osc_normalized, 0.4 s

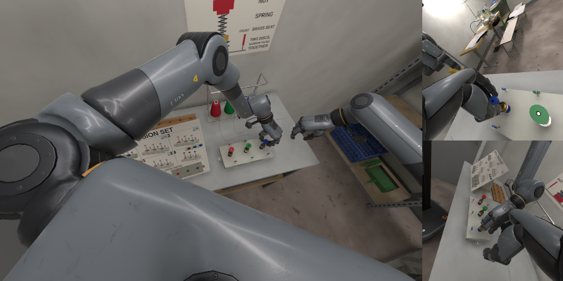R 538 -221 200, 0 -1 -100, -9 100 -1, 21, tips 17 21 123, 26 72 124, 6 44 75, -13 41 66. L 518 -110 108, 0 -1 -100, 21 98 -1, 17, tips 17 -27 123, 25 -60 124, 6 -61 124, -14 -43 56. Base. Head 22 62. Camera 111 25 741, 43 17 -88, 37 -93 0

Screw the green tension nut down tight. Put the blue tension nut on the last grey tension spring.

[0.003, 0.005, 0.004, 0.000, 0.000, 0.000, 0.57, 0.000, 0.000, 0.000, 0.000, 0.000, 0.000, 0.000, 0.000, 0.000, 0.000, 0.000, 0.000, 0.000, 0.000, 0.000, 0.000, 0.000, 0.000, 0.51, -0.003, 0.053, 0.007, 0.001, -0.032, 0.001, 0.000, -0.035, 0.002, 0.000, 0.000, 0.000, 0.000, 0.000, -0.001, 0.000, 0.000]
